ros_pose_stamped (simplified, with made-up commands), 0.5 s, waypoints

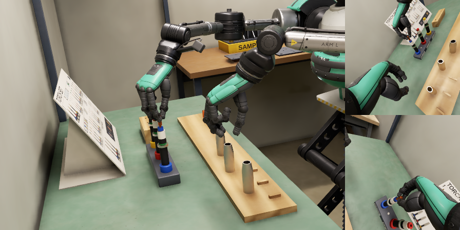R 646 89 174, 1 2 -100, 86 51 1, 1, tips 15 39 124, 24 56 125, 6 53 125, -10 41 58, -22 41 53. L 523 288 179, -1 1 -100, -86 50 1, 18, tips 15 -31 124, 24 -63 125, 7 -63 125, -10 -40 66, -22 -39 59. Base. Camera 774 1106 519, -15 -93 -32, -97 20 -12
right_pose: {position: {x: 0.6463, y: 0.0887, z: 0.1737}, orientation: {x: -0.494, y: -0.870, z: -0.008, w: 0.001}}
right_gripper: {position: 0.0009}
right_thumb: {thumb_x: 0.0151, thumb_y: 0.0387, thumb_z: 0.1243}
right_index: {index_x: 0.0239, index_y: 0.0558, index_z: 0.1254}
right_middle: {middle_x: 0.0062, middle_y: 0.0534, middle_z: 0.1250}
right_ring: {ring_x: -0.0102, ring_y: 0.0415, ring_z: 0.0582}
right_little: {little_x: -0.0216, little_y: 0.0410, little_z: 0.0529}
left_pose: {position: {x: 0.5231, y: 0.2885, z: 0.1794}, orientation: {x: 0.498, y: -0.867, z: -0.004, w: 0.001}}
left_gripper: {position: 0.0177}
left_thumb: {thumb_x: 0.0152, thumb_y: -0.0305, thumb_z: 0.1240}
left_index: {index_x: 0.0236, index_y: -0.0630, index_z: 0.1250}
left_middle: {middle_x: 0.0066, middle_y: -0.0635, middle_z: 0.1252}
left_ring: {ring_x: -0.0099, ring_y: -0.0399, ring_z: 0.0657}
left_little: {little_x: -0.0217, little_y: -0.0388, little_z: 0.0595}
base: {forward: 0.0000, left: 0.0000, turn_left: 0.000}

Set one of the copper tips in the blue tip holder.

right_pose: {position: {x: 0.6493, y: 0.0898, z: 0.1733}, orientation: {x: -0.493, y: -0.870, z: -0.008, w: 0.002}}
right_gripper: {position: 0.0000}
right_thumb: {thumb_x: 0.0159, thumb_y: 0.0445, thumb_z: 0.1221}
right_index: {index_x: 0.0230, index_y: 0.0523, index_z: 0.1246}
right_middle: {middle_x: 0.0061, middle_y: 0.0511, middle_z: 0.1240}
right_ring: {ring_x: -0.0104, ring_y: 0.0417, ring_z: 0.0578}
right_little: {little_x: -0.0208, little_y: 0.0402, little_z: 0.0537}
left_pose: {position: {x: 0.5230, y: 0.2883, z: 0.1794}, orientation: {x: 0.498, y: -0.867, z: -0.004, w: 0.001}}
left_gripper: {position: 0.0181}
left_thumb: {thumb_x: 0.0153, thumb_y: -0.0302, thumb_z: 0.1240}
left_index: {index_x: 0.0237, index_y: -0.0628, index_z: 0.1251}
left_middle: {middle_x: 0.0066, middle_y: -0.0636, middle_z: 0.1253}
left_ring: {ring_x: -0.0099, ring_y: -0.0399, ring_z: 0.0662}
left_little: {little_x: -0.0213, little_y: -0.0392, little_z: 0.0594}
